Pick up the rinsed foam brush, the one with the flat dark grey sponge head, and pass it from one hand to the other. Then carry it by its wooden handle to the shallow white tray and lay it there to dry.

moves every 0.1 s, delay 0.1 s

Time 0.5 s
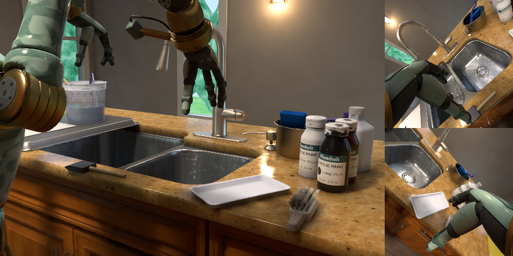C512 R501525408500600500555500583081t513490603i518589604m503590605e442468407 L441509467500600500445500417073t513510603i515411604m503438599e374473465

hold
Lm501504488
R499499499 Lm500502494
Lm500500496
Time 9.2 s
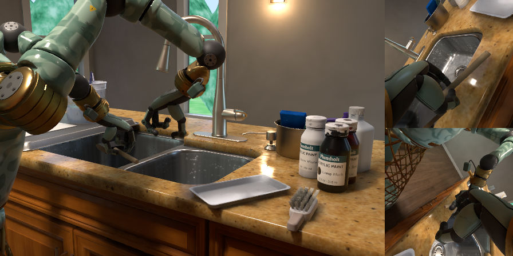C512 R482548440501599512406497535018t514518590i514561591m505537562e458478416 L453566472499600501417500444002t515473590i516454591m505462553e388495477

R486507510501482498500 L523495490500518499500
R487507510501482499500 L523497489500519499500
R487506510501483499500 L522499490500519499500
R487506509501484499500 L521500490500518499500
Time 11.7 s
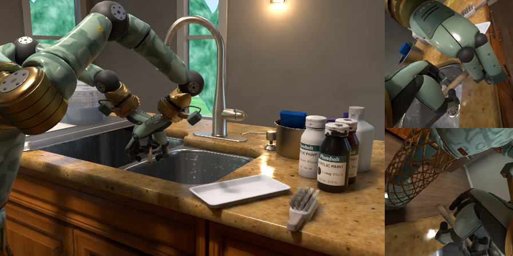C512 R472564450500599516401501490018t514518590i514561591m505537562e456489427 L472564465501600500401501489002t515473590i516454591m505462553e397503475

Rt500505500i500495500
hold
Ri501495500
Ri501495500
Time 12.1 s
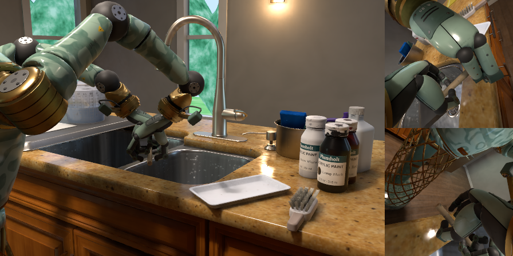C512 R472564450500599516401501490012t514522590i514557591m505537562e456489427 L472564465501600500401501489002t515473590i516454591m505462553e397503475

Rt501502500
Rt500502500i500495500
Rt500503500i500495500
Rt500503500i500495500 Lt500495499i501505497
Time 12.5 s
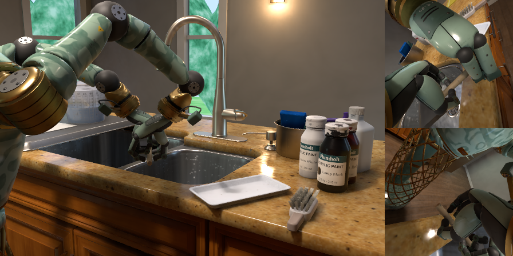C512 R472564450500599516401501490007t514524591i515552591m505537562e456489427 L472564465501600500401501489002t515473590i516454591m505462553e397503475

Rt500503500i500495500
Rt500503500i500495500
Rt500500499i500499499
Rt501502498i501497497m500500499
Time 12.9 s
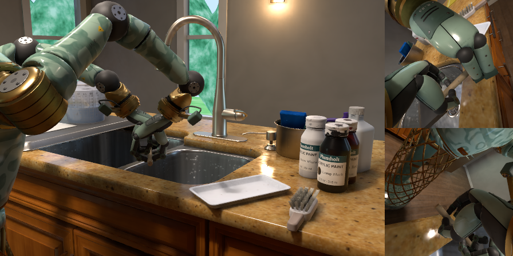C512 R472564450500599516401501490002t514527591i515547592m505536562e456489427 L472564465501600500401501489002t515473590i516454591m505462553e397503475

Rt501504497i501496496m500500497
Ri501496498
Rt501505498i501495498m500500497
Rm500500497
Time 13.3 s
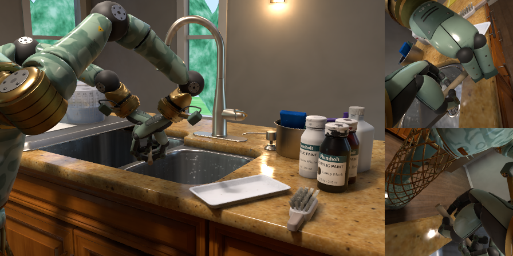C512 R472564450500599516401501490002t515527590i516547591m505537560e456489427 L472564465501600500401501489002t515473591i516454591m505462553e397503475

hold
Rm500500497
Lt500496498i501504498
Lt500499499i500501499
Rm500500498 Lt500501500i500499500
Lt500502500i500498500
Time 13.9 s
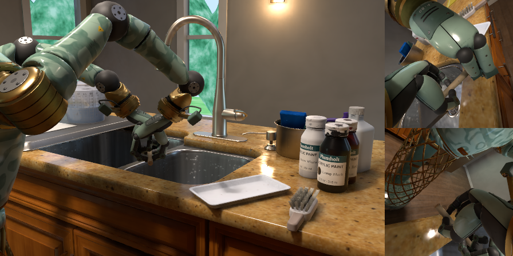C512 R472564450500599516401501490002t515527590i516546591m505537555e456489427 L472564465501600500401501489004t515474591i516453591m505462553e397503475

Lt500503500i500497500
Rm500501499 Lt500505501i500496500
Lt499507501i498490500m500501504
Lt499504500m500500505
Lm500500505
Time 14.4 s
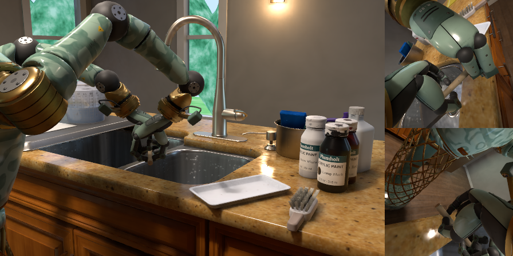C512 R472564450500599516401501490002t515527590i516546591m505537553e456489427 L472564465501600500401501489011t515479591i515448591m505463553e397503475

Lt500499499i500497500m500500505
Li500499500m500500504
R498499499 L498496499m500501504
R498498499 L498489499
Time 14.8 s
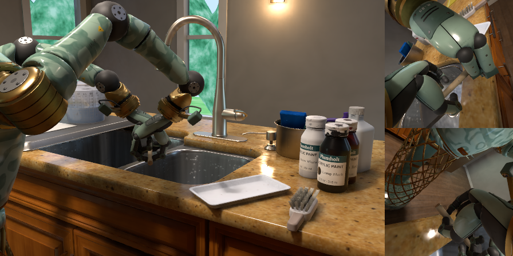C512 R472564450500599516401501490002t515527590i516546591m505538553e456489427 L472564465501600500401501489016t514480591i514441591m505463560e397503475

R500497498500501500500e506501498 L496480500
R503496497500504500500 L493474501
R508495495501509500500 L485475502
R512496492502514501500 L477480505
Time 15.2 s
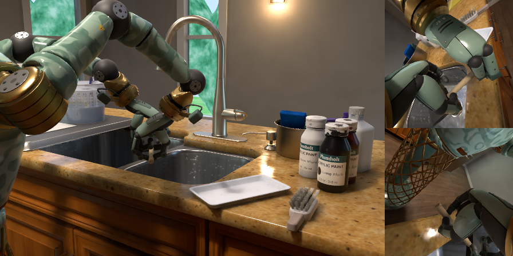C512 R473563450500599516400501492002t515527590i516546591m505538553e457488426 L471556466501600500401501489015t514480590i514441591m505464562e394500475

R516497491502517501500 L470486508
R518498491501519501500 L467492509
R519499490501519500500 L465495509500500501500
R519499490502519500500 L466496508
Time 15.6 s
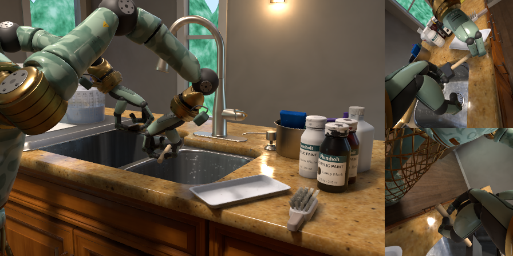C512 R480561446502598518401499517002t515527590i516546591m505538553e462486422 L460550469501600500401501489015t514480590i514441591m505464562e383494480

R518499490502519501500 L471497507
R518500490502519501500 L477498506
R519500490501519501500 L486498503
R519500490501519501500 L494499501
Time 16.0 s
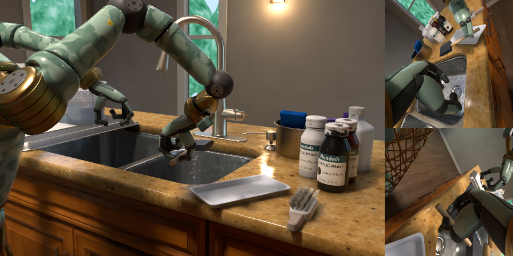C512 R489561442506598519410497544002t515527590i516546591m505538553e467486417 L448548472501600500401501489015t514480590i514441591m505464562e372492483

R519500491502519501500
R519500491502519500500
R518500490501519500500
R517502491501519501500
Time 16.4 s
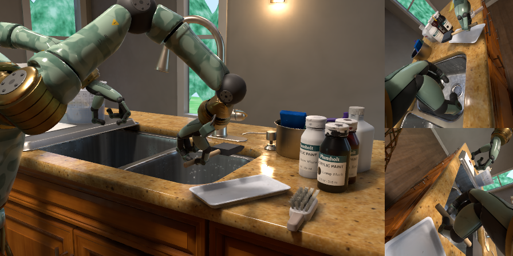C512 R499562438510598519427494568002t515527590i516546591m505538553e472486413 L447548473500600500401500489015t514480590i514441591m505464562e371492484

R517507491502518501500
R516513491502517500500
R512516493501513500500
R507517496500508500500
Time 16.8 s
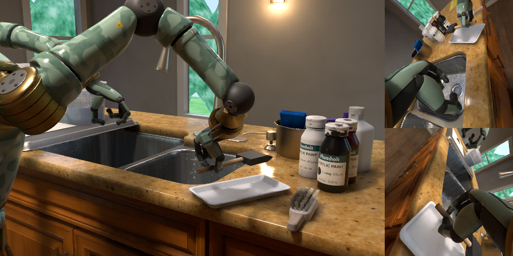C512 R507565435514597518448491585002t515527590i516546591m505538553e476487409 L447548473500600500401500489015t514480590i514441591m505464562e371492484

R503513499500504500500
R499508499
R497503500
hold
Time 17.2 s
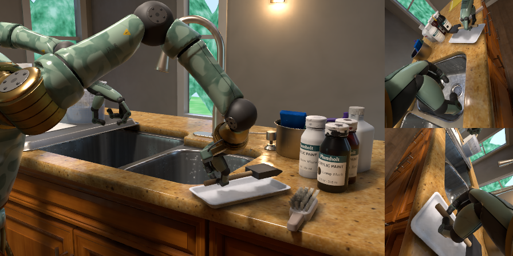C512 R510571434514597518455491589002t515527590i516546591m505538553e479491409 L447548473500600500401500489015t514480590i514441591m505464562e371492484

R498500499
hold
R499500500t501505499i501494497m500500499
R499499502
R499499505500500501500
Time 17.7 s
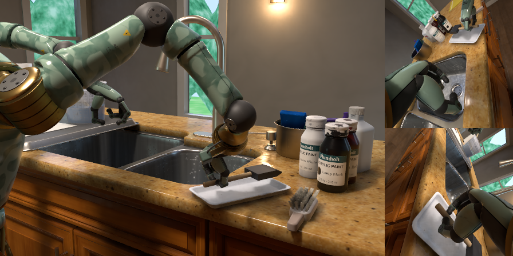C512 R509571434514597518455491589002t515527590i516546591m505538553e479491409 L447548473500600500401500489015t514480590i514441591m505464562e371492484

R500501508499499503500
R500504510499499503500
R499508507
R499511503
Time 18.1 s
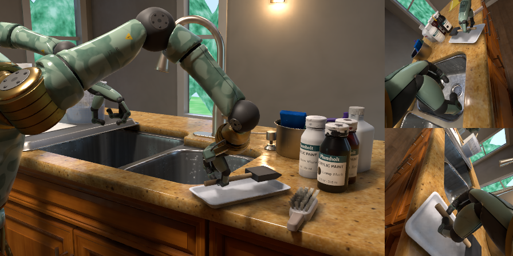C512 R510572437511598517454490588002t515527590i516546592m505538552e479494411 L447548473500600500401500489015t514480590i514441591m505464562e371492484

R498513500500500500500
R498512499
R498509499e506509498
R498506499
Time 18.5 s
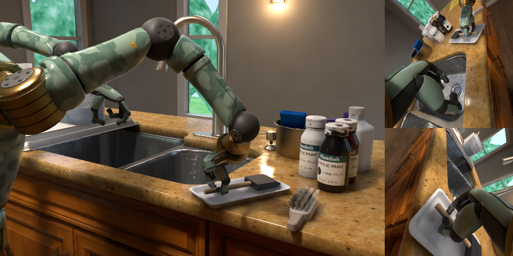C512 R510577438510598516454490588002t515527590i516546592m505538552e481498411 L447548473500600500401500489015t514480590i514441591m505464562e371492484

hold
hold
hold
hold
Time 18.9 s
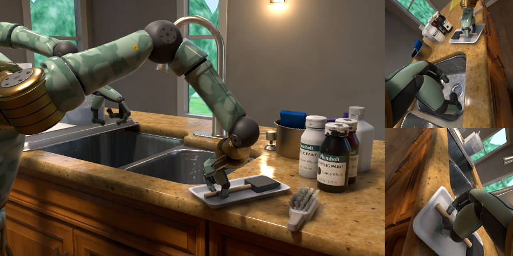C512 R510579438511598516454490588002t515527590i516546592m505538552e482498410 L447548473500600500401500489015t514480590i514441591m505464562e371492484

Rt500504499i500496498
Rt500501499i500499499
Rt500499500i500501500
Rt500498500i500502500
Rt500496500i500503500
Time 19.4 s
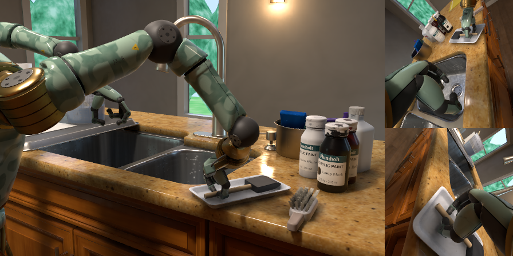C512 R510579438511598516454490588003t515526591i516547592m505538552e482498410 L447548473500600500401500489015t514480590i514441591m505464562e371492484

Rt500495500i500504500
Ri499508500m500499504
Rt500499500m500500505
Rm500501506
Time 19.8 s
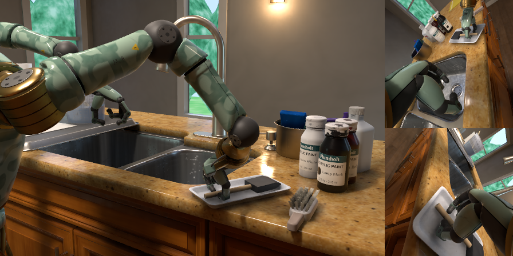C512 R510579438511598516454490588010t515522590i516552592m505537553e482498410 L447548473500600500401500489015t514480590i514441591m505464562e371492484

Rt499501500i499502500m500500505
R498499500m500500504
R498495500m500499503
R498489500
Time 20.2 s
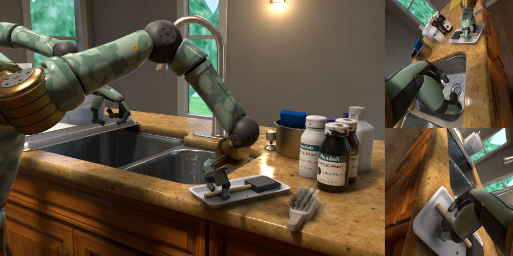C512 R510579438511598516454490588012t514522591i514556592m505537560e482498410 L447548473500600500401500489015t514480590i514441591m505464562e371492484

R498481499
R496472498m500500501
R492464495
R487459492
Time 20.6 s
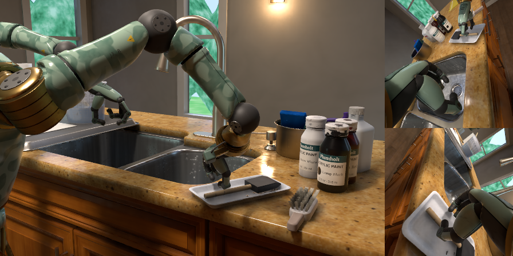C512 R510571438511598516454490588012t514522591i514556592m505536562e479493410 L447548473500600500401500489015t514480590i514441591m505464562e371492484

R483462489
R481468487
R485478489
R490487493
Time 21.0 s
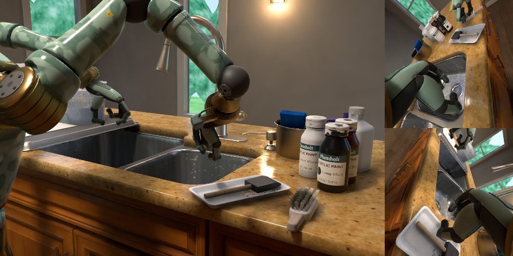C512 R504555433511598517454490588012t514522591i514557592m505537562e470480408 L447548473500600500401500489015t514480590i514441591m505464562e371492484

R495495497
hold
hold
R498499500
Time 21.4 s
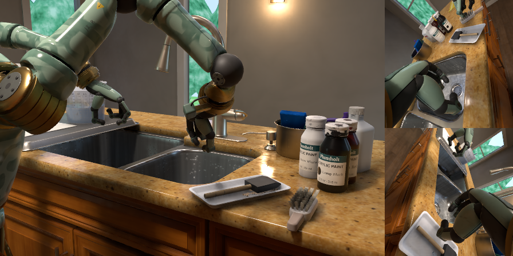C512 R501552432511598516454490588012t514522591i514557592m505537562e467478407 L447548473500600500401500489015t514480590i514441591m505464562e371492484

hold
hold
R498500499
hold
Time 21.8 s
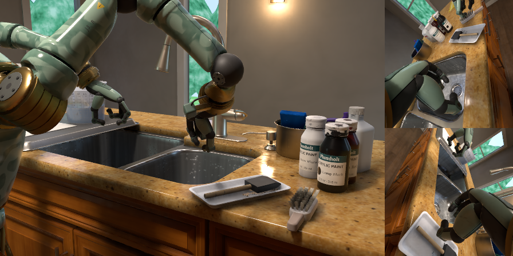C512 R501551432511598516454490588012t514522591i514557592m505537562e467478407 L447548473500600500401500489015t514480590i514441591m505464562e371492484

hold
hold
hold
hold
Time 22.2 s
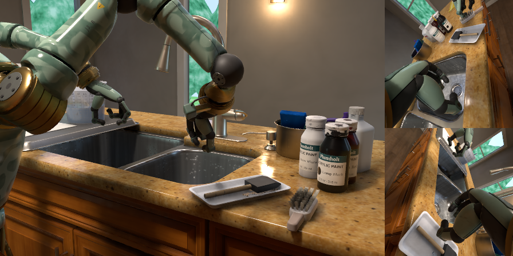C512 R501551432511598516454490588012t514522591i514557592m505537562e467478407 L447548473500600500401500489015t514480590i514441591m505464562e371492484

hold
hold
hold
hold
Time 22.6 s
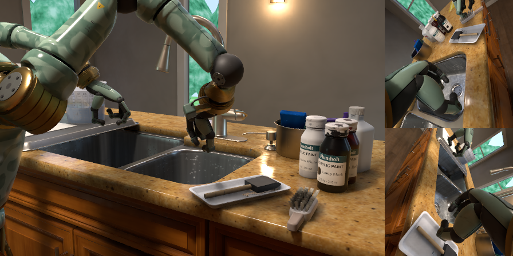C512 R501551432511598516454490588012t514522591i514557592m505537562e467478407 L447548473500600500401500489015t514480590i514441591m505464562e371492484

hold
hold
hold
hold
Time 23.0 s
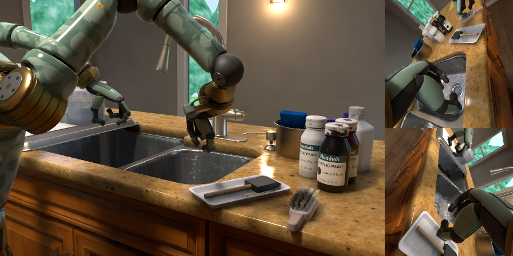C512 R501551432511598516454490588012t514522591i514557592m505537562e467478407 L447548473500600500401500489015t514480590i514441591m505464562e371492484

done
